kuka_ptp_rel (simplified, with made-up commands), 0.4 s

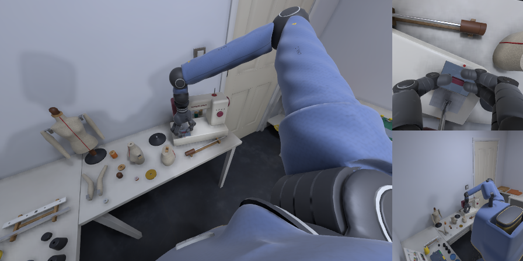R joints 113 42 -125 116 -66 6 65, 681 -247 836, 0 0 -100, -11 99 0, 19, tips 0 -23 159, 15 15 158, -15 23 161. Torso joints 611. Base. Camera 129 -44 1430, 64 -33 -70, -46 -89 0

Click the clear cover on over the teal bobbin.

PTP_REL {A1 -1.05, A2 -0.19, A3 -0.14, A4 -0.51, A5 0.48, A6 -0.74, A7 -0.26}
GRIP(4.2)
